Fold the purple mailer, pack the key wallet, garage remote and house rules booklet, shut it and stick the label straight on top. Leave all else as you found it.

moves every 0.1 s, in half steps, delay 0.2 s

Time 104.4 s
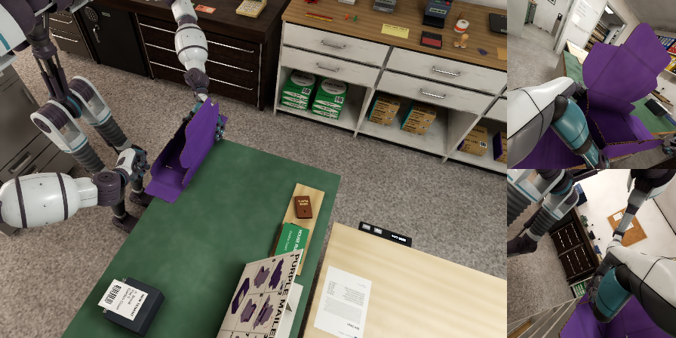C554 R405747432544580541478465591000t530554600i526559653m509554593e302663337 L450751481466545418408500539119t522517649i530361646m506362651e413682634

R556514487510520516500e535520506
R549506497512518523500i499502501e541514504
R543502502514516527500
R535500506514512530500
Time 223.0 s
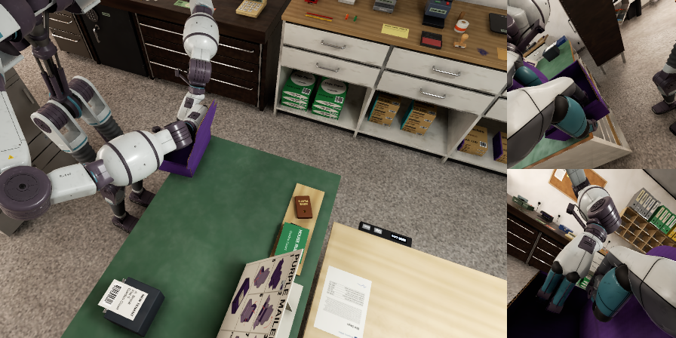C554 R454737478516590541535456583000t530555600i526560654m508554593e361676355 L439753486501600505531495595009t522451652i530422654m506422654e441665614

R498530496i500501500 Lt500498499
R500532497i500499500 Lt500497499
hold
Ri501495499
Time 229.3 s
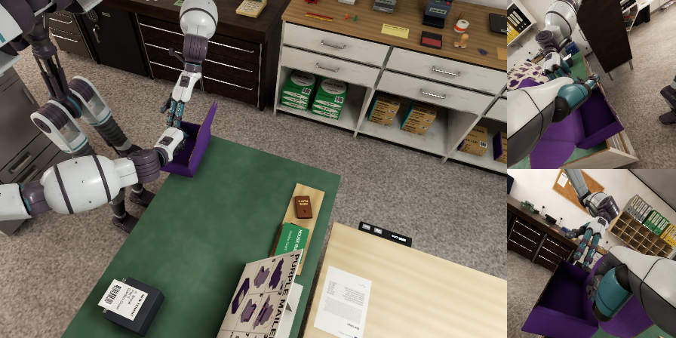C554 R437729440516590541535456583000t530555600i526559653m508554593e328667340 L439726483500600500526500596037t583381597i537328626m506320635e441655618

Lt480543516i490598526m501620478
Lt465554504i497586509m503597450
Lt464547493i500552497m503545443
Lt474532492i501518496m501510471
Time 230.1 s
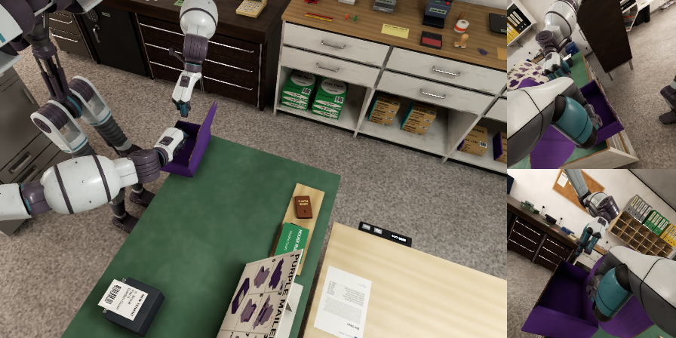C554 R437729441516590541535456583000t530555600i526559653m508554593e328667340 L439726483500600500526500596000t535446605i525438654m508446594e441655618

R504502501477472502500 L513516488510506501500i500499500
R504504501475470502500 L516518487511508499500
R504504501476470501500 L513516488511508496500t499497497
R500504503474470499500e556478508 L509514489511508496500
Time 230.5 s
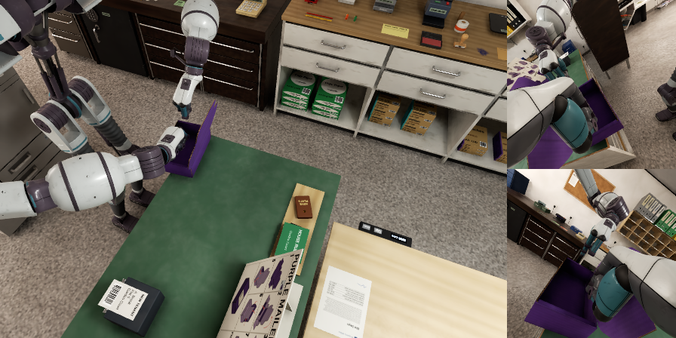C554 R437729440512593535526463589000t530555600i526559653m508554593e334666341 L440728482500600504529496596000t531448603i526441653m508446593e444655615

R499502502476470498500 L508514491510508495500t499497497
R499502502474470496500 L509514492510508495500
R500506503475470495500 L508516491510508495500
R499506504477470493500 L509514489510506495500
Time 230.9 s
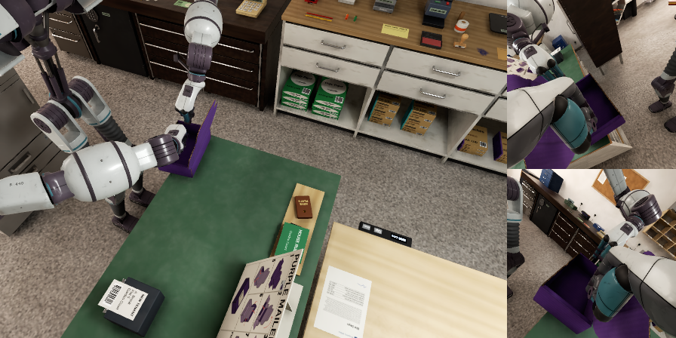C554 R438730440507597521508478597000t530555600i526559653m508554593e344662343 L442731480502599511534489594000t530448602i526441653m508446593e448656608

R499508504478470492500 L509514489510506495500
R496508505477470491500e539482512 L509512489511508493500
R495510506477470491500e538480511 L508514491511508493500
R496510505478470489500e535484511 L506516490509508492500
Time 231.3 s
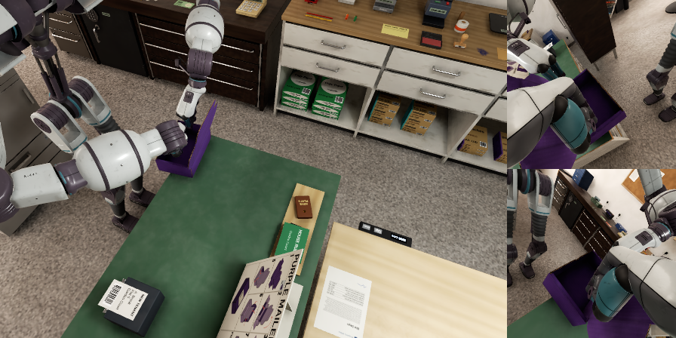C554 R438732440510599505483497599000t530555600i526559653m508554593e353660345 L445734478507598518538481590000t530447601i526441653m508446593e451657601

R496514505479470488500e529490512 L506518490508508494500
R496514505480470486500e525490511 L509514489506506492500
R496512505479472485500 L509512489508506491500
R495518506480472483500 L506518490508508491500
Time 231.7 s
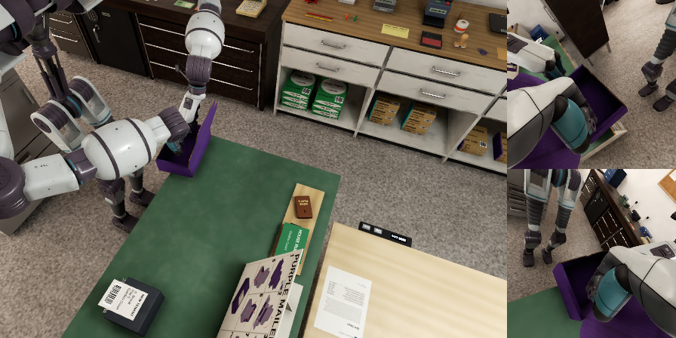C554 R437735440519598493463514592000t530555600i526559653m508554593e360657348 L446738476512596524542473586000t530447601i526441653m508446593e454657594

R496520507481472482500 L508518488508510491500
R499522504481472482500 L508518488508510491500
R499526504481472482500 L508520488508510488500
R500530503483472480500 L505522488506510487500
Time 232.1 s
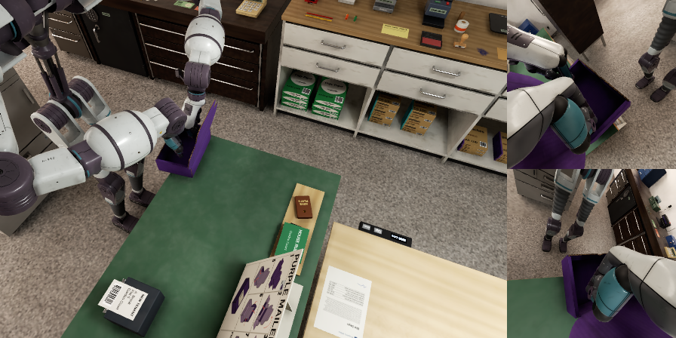C554 R437738441533593484448532579000t530555600i526559653m508554593e364656349 L448741474520594529545465582000t530447601i526441653m508446593e456658588

R504536501484474479500 L506524490506512484500
R510542495483474477500 L506528490506516484500
R510536495486480483500 L505526494503514487500
R504518498492490491500 L504514495
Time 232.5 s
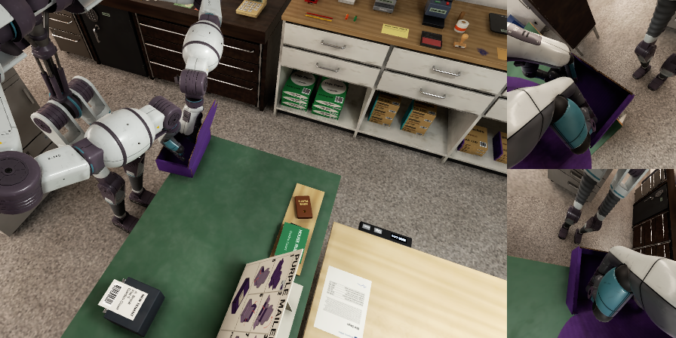C554 R438744441550585482440549563000t530555600i526559653m508554593e366657351 L450745472531590531548457577000t530447601i526441653m508446593e457659582

hold
R499500502
L499500502
hold
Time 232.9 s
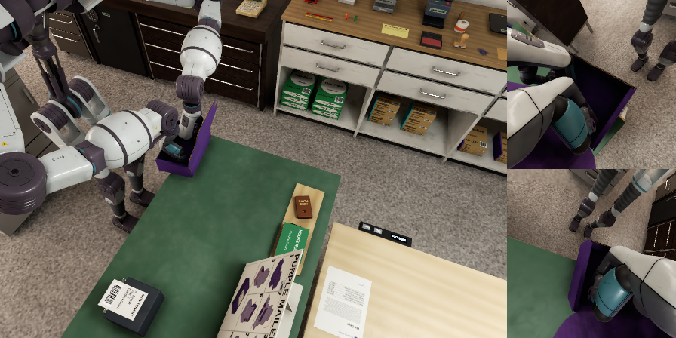C554 R440748441558579481439558554000t530555600i526559653m508554593e366659352 L452749471538587531550453573000t530447601i526441653m508446593e458660579

hold
L502498501
L502498501
hold
hold
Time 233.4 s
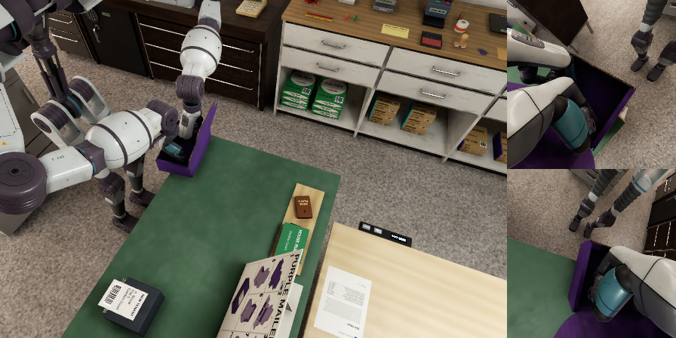C554 R440748441558579481439558554000t530555600i526559653m508554593e366659352 L452748471537588531550453573000t530447601i526441653m508446593e458660579

R507508495498494493500 L508508496501506493500
R516514493493488486500e503498500 L515514494500512487500e505496488
R518518491490484484500 L518518494500516484500
R518514494490484484500 L520514496499516486500
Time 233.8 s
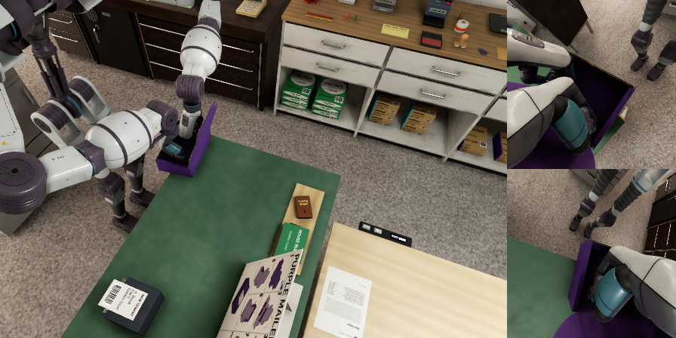C554 R441748440560578481439559553000t530555600i526559653m508554593e366659352 L452749471539587530550452572000t530447601i526441653m508446593e458660579

R510510498493490489500 L513510498499510492500
R503504500
hold
hold
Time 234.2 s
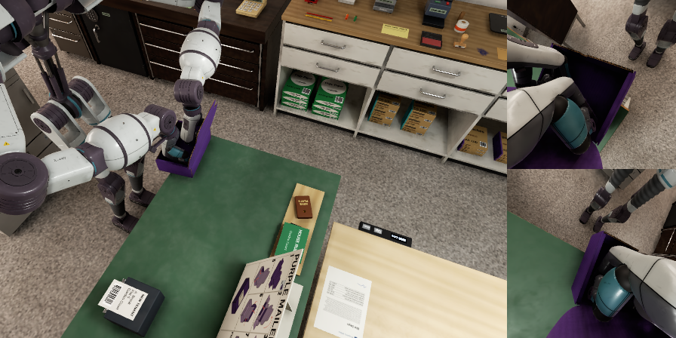C554 R444751439569570483441568543000t530555600i526559653m508554593e367659352 L456752470550583526552448567000t530447601i526441653m508446593e458660577

hold
B501500500
B502499500
B504498500
B505498500
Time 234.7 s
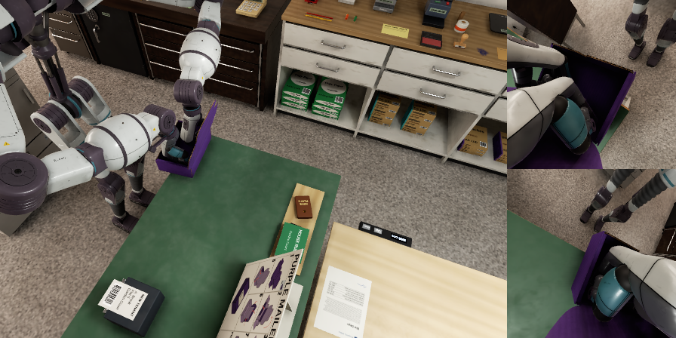C554 R444751439569570483441569543000t530555600i526559653m508554593e367659352 L456752470550583526552448567000t530447601i526441653m508446593e458660577

B507497500
B508497500
B509497500
B509496500
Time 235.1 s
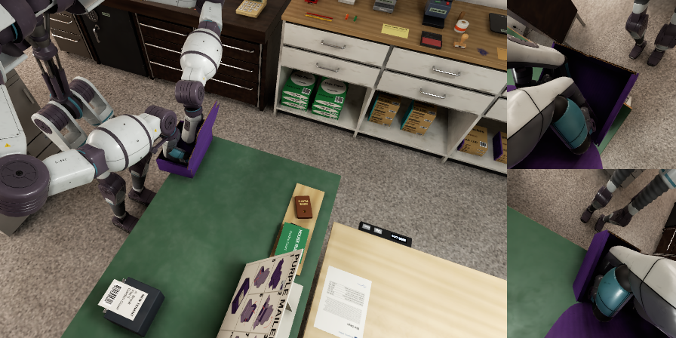C554 R446751438569570483441569543000t530555600i526559653m508554593e368659351 L458752468550583526552448567000t530447601i526441653m508446593e460660576

B510496500
B510496500
B510496500
B509496501
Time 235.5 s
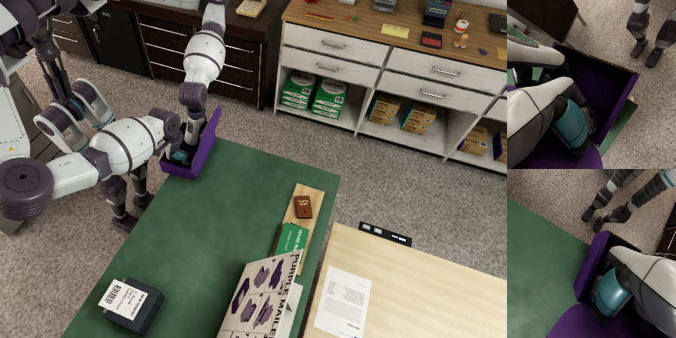C554 R449751435569570483441569543000t530555600i526559653m508554593e371659348 L461752465550583526552448567000t530447601i526441653m508446593e463660573

B508497501
R500500500 B508497500
B507497500
B505498500
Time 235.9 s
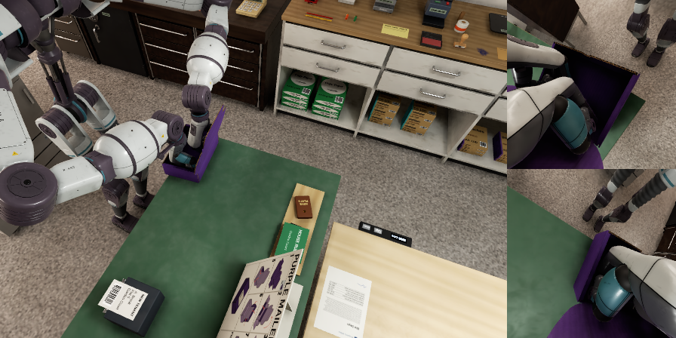C554 R452751432569570483441568543000t530555600i526559653m508554593e375659345 L464752463550583526552448567000t530447601i526441653m508446593e466660570

B504498500
hold
hold
B501500500
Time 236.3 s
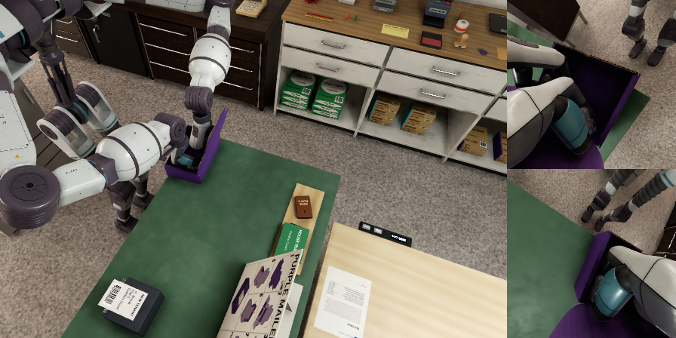C554 R454751430569570483441568543000t530555600i526559653m508554593e377659343 L466752461550583526552448567000t530447601i526441653m508446593e468660568

B502499500
B504498500
B506498500
B507497500
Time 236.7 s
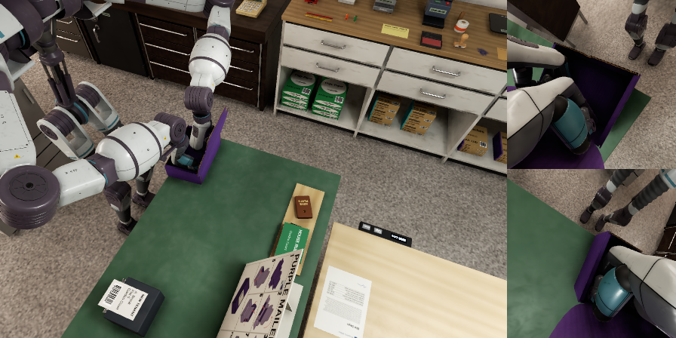C554 R455751430569570483441569543000t530555600i526559653m508554593e377659343 L466751461550583526552448567000t530447601i526441653m508446593e468660568

B508497500
B509496500
B510496500
B510496500
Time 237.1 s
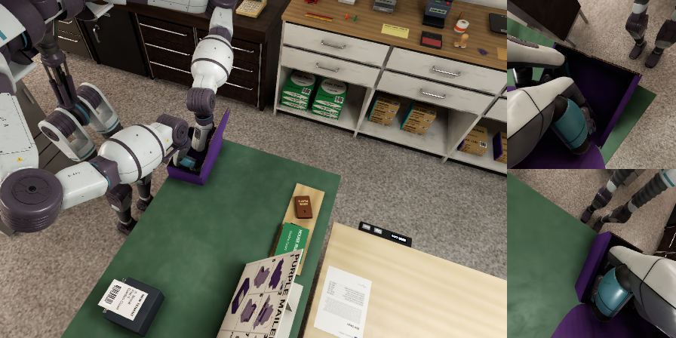C554 R457751428569570483441568543000t530555600i526559653m508554593e379659341 L469752458550583526552448567000t530447601i526441653m508446593e470660566

B510496500
B509496500
B509497500
B508497500
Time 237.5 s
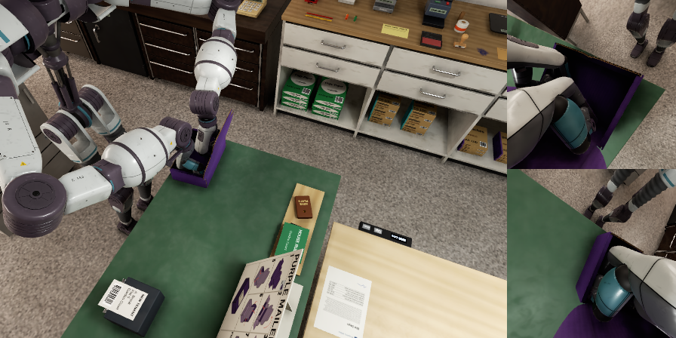C554 R460751425569570483441568543000t530555600i526559653m508554593e382659338 L472752456550583526552448567000t530447601i526441653m508446593e474660563

B508497500
B507497501
B505498500
B503499500
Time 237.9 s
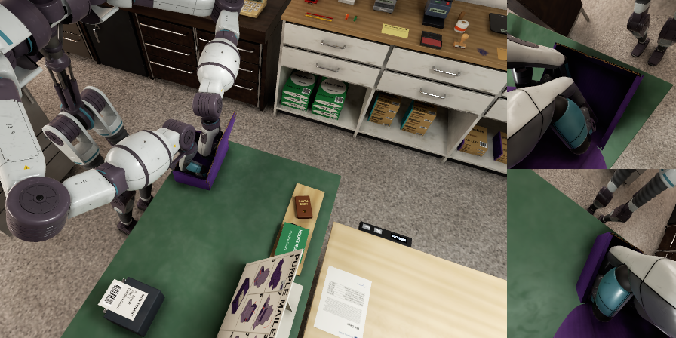C554 R463751422569570483441568543000t530555600i526559653m508554593e385659335 L475752453550583526552448567000t530447601i526441653m508446593e477660560

hold
B501499500
B502499500
B503499500
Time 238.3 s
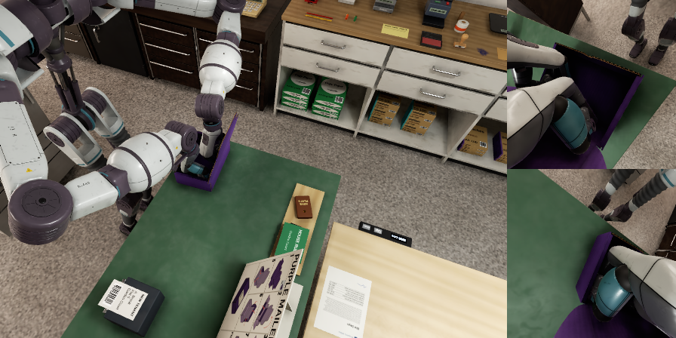C554 R464751421569570483441568543000t530555600i526559653m508554593e387659334 L476752452550583526552448567000t530447601i526441653m508446593e478660559

B504498500
B506498500
B507497500
B508497500
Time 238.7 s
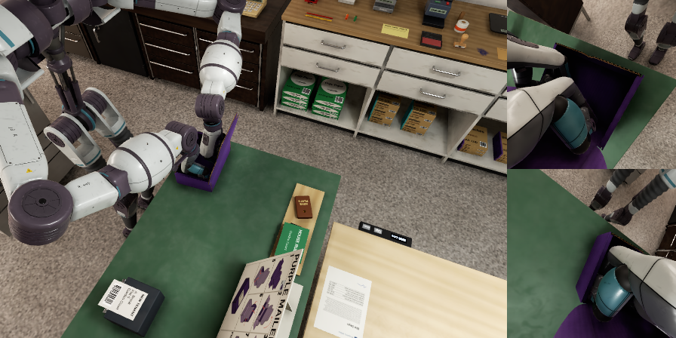C554 R465751421569570483441569543000t530555600i526559653m508554593e387659333 L477752451550583526552448567000t530447601i526441653m508446593e479660559

B509496500
B510496500
B510496500
B510496501
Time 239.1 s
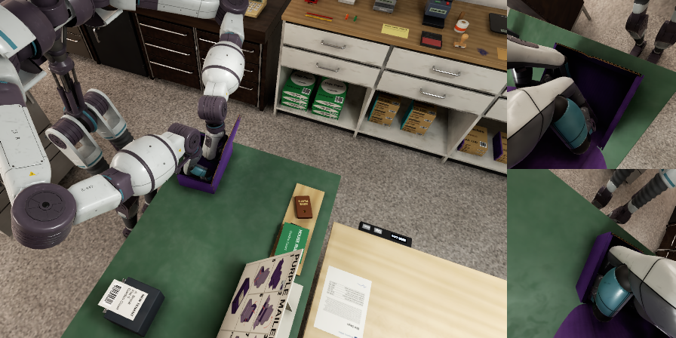C554 R468751418569570483441569543000t530555600i526559653m508554593e390659331 L479752449550583526552448567000t530447601i526441653m508446593e481660556

B509496501
B509496500
B509497500
B508497500
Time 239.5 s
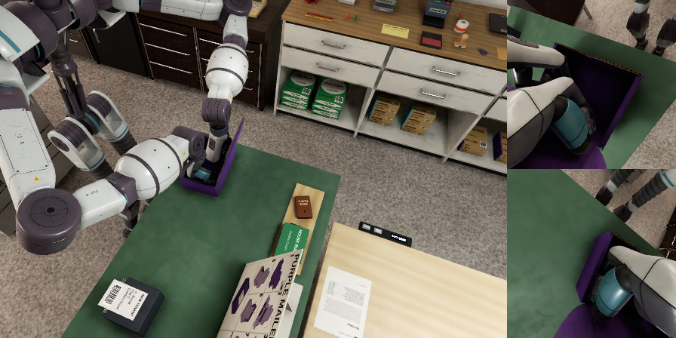C554 R471751415569570483441568543000t530555600i526559653m508554593e394659328 L483752446550583526552448568000t530447601i526441653m508446593e484660553

B506497500
B505498500
B504499500
hold
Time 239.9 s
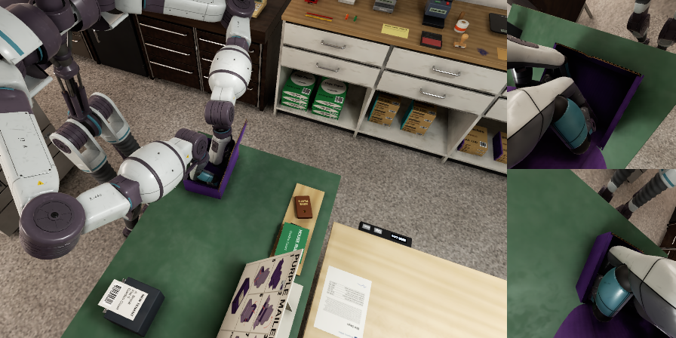C554 R474751413569570483441568543000t530555600i526559653m508554593e396659326 L486752443550583526552448567000t530447601i526441653m508446593e487660551

hold
B501499500
B503498500
B505498500
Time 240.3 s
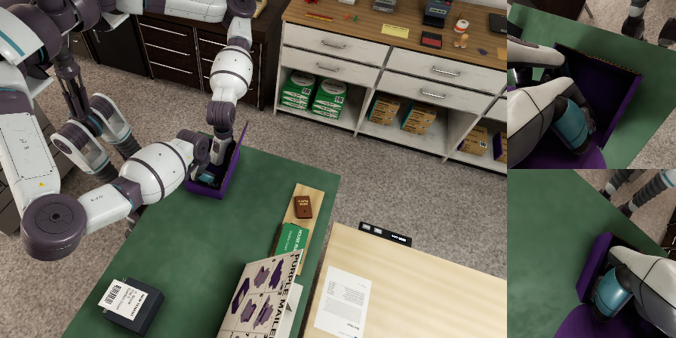C554 R475751412569570483441568543000t530555600i526559653m508554593e397659325 L486752443550583526552448567000t530447601i526441653m508446593e488660550

B506498500
B507497500
B508497500
B509496500
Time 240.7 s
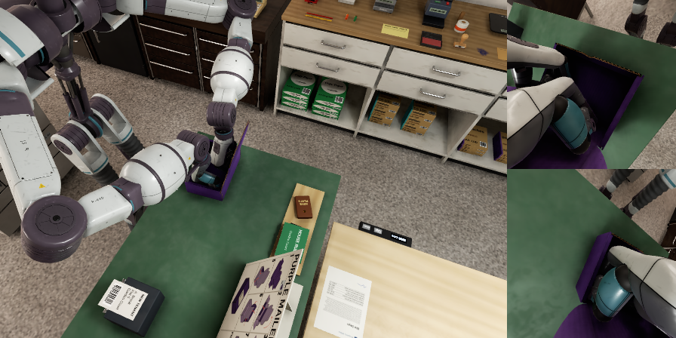C554 R476751411569570483441569543000t530555600i526559653m508554593e398659324 L487752441550583526552448567000t530447601i526441653m508446593e489660549

B510496500
B510496500
B510496500
B509496500
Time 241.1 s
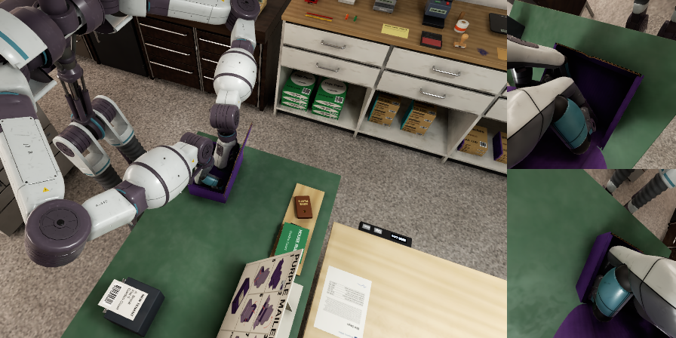C554 R478751408569570483441569543000t530555600i526559653m508554593e401659321 L490751439550583526552448568000t530447601i526441653m508446593e492660546

B509497501
B508497500
B506497500
B504498500
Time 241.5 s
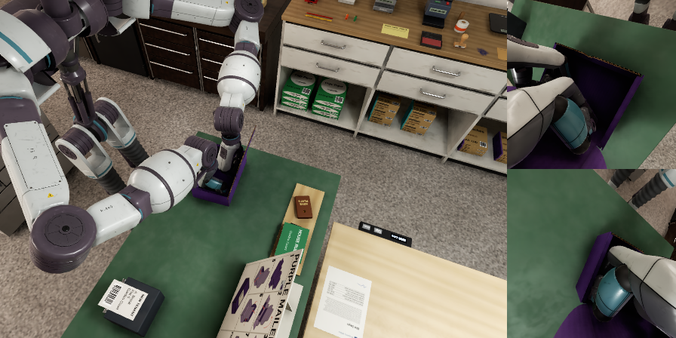C554 R482751405569570483441568543000t530555600i526559653m508554593e404659318 L494752436550583526552448568000t530447601i526441653m508446593e495660544

B503499500
hold
hold
hold
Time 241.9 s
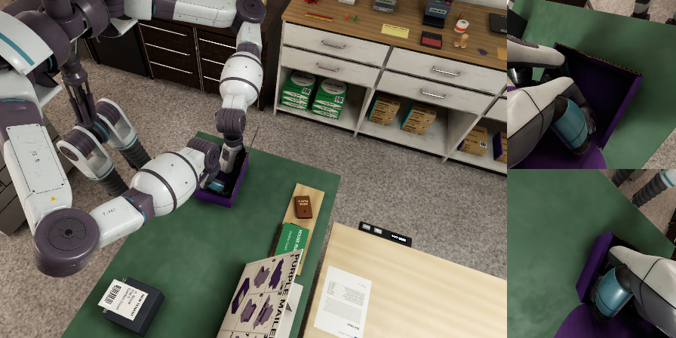C554 R483751404569570483441568543000t530555600i526559653m508554593e406659317 L495752434550583526552448567000t530447601i526441653m508446593e497660542

hold
R489456504500504503500 L490496502495494506500
R481412507502506507500 L480492504488486511500
R481386510502508510500 L476490506484482515500
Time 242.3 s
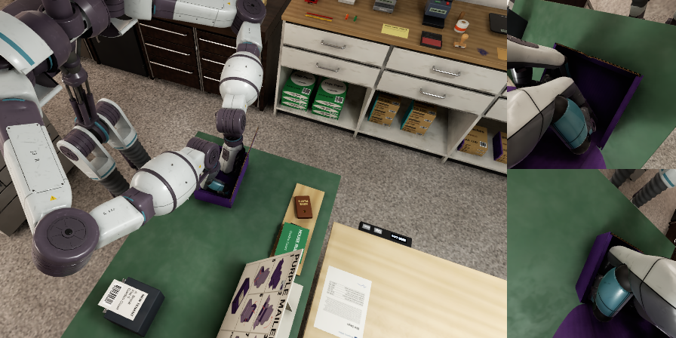C554 R483751404569570483441569543000t530555600i526559653m508554593e406659317 L495752434550583526552448568000t530447601i526441653m508446593e497660542

R485390511501510511500 L474496506484482515500
R498390514498512512500e527442505 L475496505483482514500
R509390518498512512500e539438512 L476496503483482514500
R522392524498514512500e552440523 L477494502481482513500
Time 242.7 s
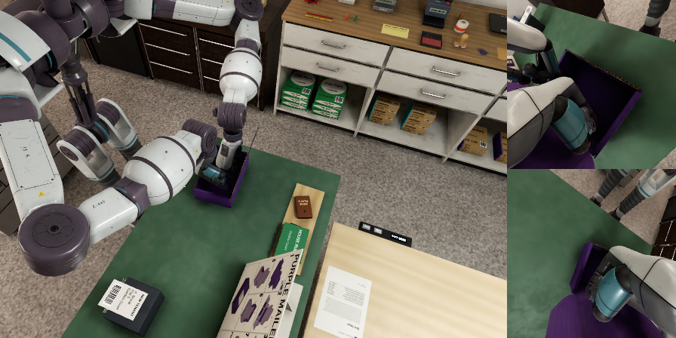C554 R479731405565574481440565547000t530555600i526559653m508554593e406650314 L490750435539589523548459578000t530447601i526441653m508446593e494662549

R531398532497516513500e559448532 L476498501481482513500
R546400539497518513500e571448547 L479496500480480512500
R556406545496518515500e579448559 L480494499480480512500
R565422553494520516500e587454571 L480498499481482510500
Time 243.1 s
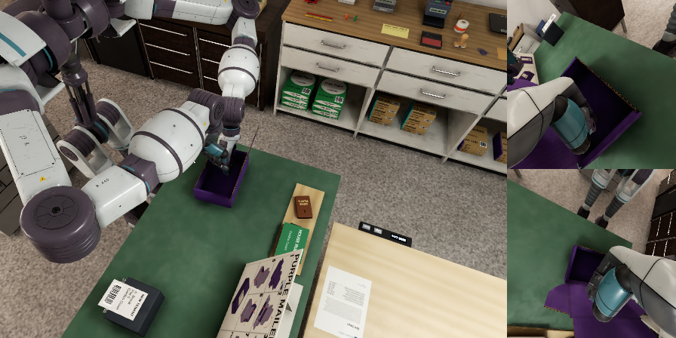C554 R482710409556578474440561552000t530555600i526559653m508554593e415639318 L485750435528595515540474588000t530447601i526441653m508446593e490665558

R573434559493522515500e590460582 L484496494482482509500
R578452563491524513500e590468592 L487494491482482509500
R578470566490526512500e585478598 L491496489484482507500
R574492568490526512500e578490603 L493494489485482506500
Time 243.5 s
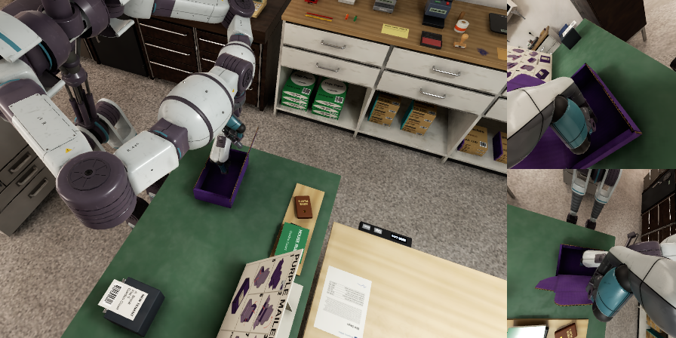C554 R495693420543583464441556558000t530555600i526559653m508554593e433629332 L480749434520598506529489595000t530447601i526441653m508446593e486668565

R567512567490524512500e570500604 L496492486486482504500
R558538565490524512500e561514601 L497492485487484502500
R550558561488524511500e555526599 L500494484490484502500
R539576559488524511500e545540596 L504494485489484501500
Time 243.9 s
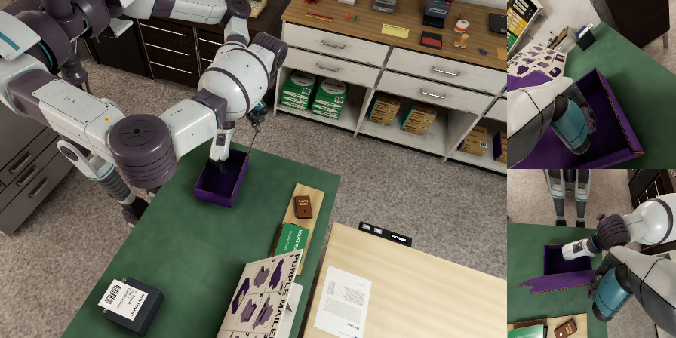C554 R509690433527583452447554565000t530555600i526559653m508554593e449626354 L479747431515599498516500599000t530447601i526441653m508446593e482672569

R526590556490524512500e537550592 L506496487489484501500
R514598551490524512500e527554586 L506496487489484501500
R504602548488524511500e521564581 L505500488490484499500
R492602543487524512500e510588572 L505506488490484497500
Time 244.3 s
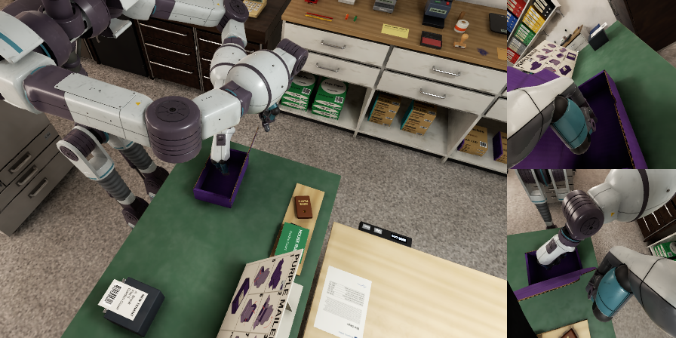C554 R517704445509581442453555569000t530555600i526559653m508554593e459634375 L479746428514599492505508600000t530447601i526441653m508446593e479676570

R487594537488524511500e504586564 L505510491490484497500
R489562519492516506500
R496520505 L501500498497496497500
hold
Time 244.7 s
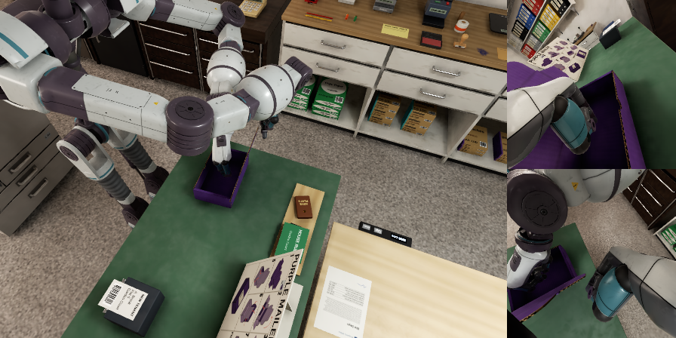C554 R515725454489575435461557572000t530555600i526559653m508554593e462650391 L480747426515598487493514599000t530447601i526441653m508446593e475682572

hold
hold
R502502501
hold
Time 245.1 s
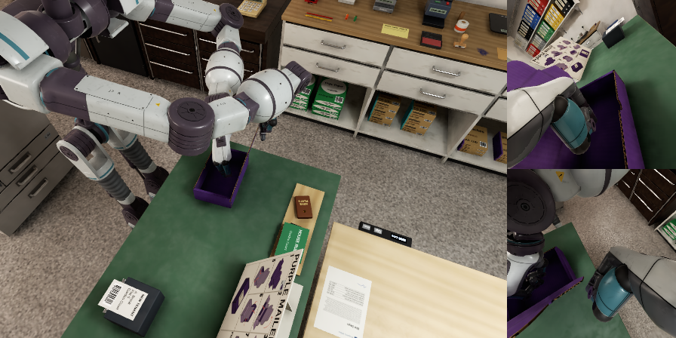C554 R515727455487574434462558572000t530555600i526559653m508554593e462652392 L480747425517598486491516598000t530447601i526441653m508446593e474683572

R502502501
hold
hold
hold
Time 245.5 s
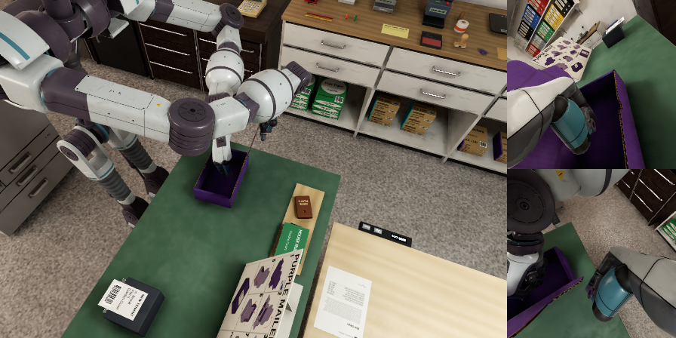C554 R515727455487574434462558572000t530555600i526559653m508554593e462652392 L481747425517598486492516598000t530447601i526441653m508446593e474683572

R494500500496506505500 L500516500498496499500
R487500500494512508500 L500532500494490498500
R484500500492514509500 L497542500494488498500
R483498499492514509500 L497536500493490496500
R468494507492514506500 L498522499495492496500
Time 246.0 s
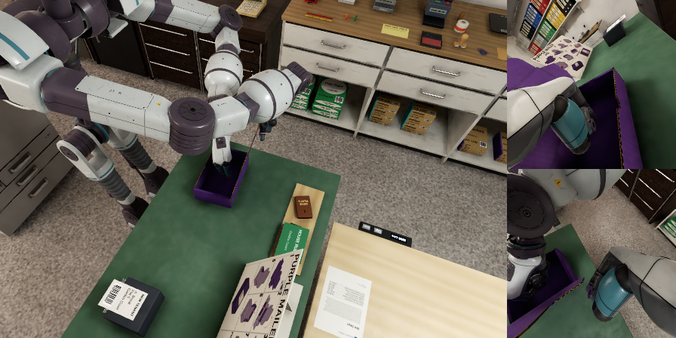C554 R513727455483572433464558573000t530555600i526559653m508554593e462652394 L481751425518597485488517598000t530447601i526441653m508446593e472686572

R453494515492510504500
R445498516493506499500e497498479 L500514500500496500500
R444502510494504498500 L500514500
R450504500495502496500 Li499497501
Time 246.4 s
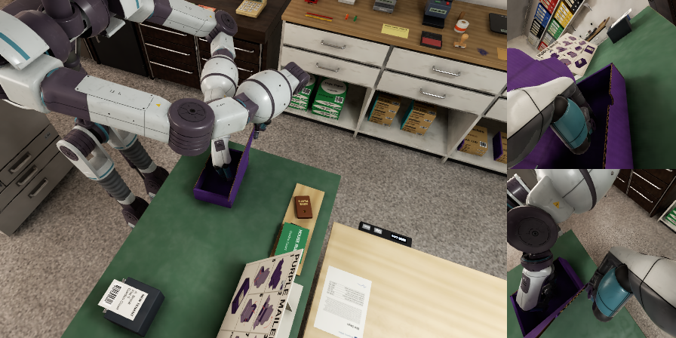C554 R506726456474568431468561572000t530555600i526559653m508554593e462653393 L480754425520596483483521596000t530447601i526442653m508446593e468692573

R458502491497500497500 Li499496501
R472494474497500497500
R484490460497498497500
R499486449 Li499495502
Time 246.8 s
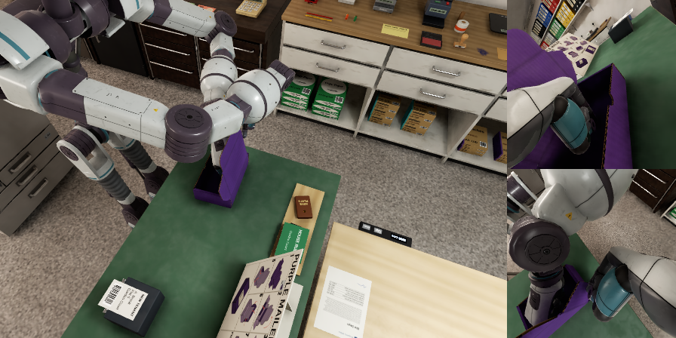C554 R496727457475566429470565570000t530555600i526560654m508554593e461653387 L480754425520596482482522596000t530447601i526441653m508446593e467692574

R508488447498498499500
R511492462e497484476
R508496488 Li499497501
R507500519i501497499
